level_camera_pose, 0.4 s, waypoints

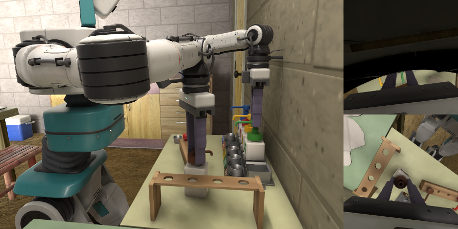R 55 250 601, 0 100 0, -26 0 97, 45. L 256 208 753, 0 100 0, -17 0 -98, 26. Base. Camera 359, -1 23 97, 100 3 0
R514563400500600500474500597045 L564552438500600500483500402026 B500500500

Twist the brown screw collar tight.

R514564400500600500565500576037 L564552438500600500483500402042
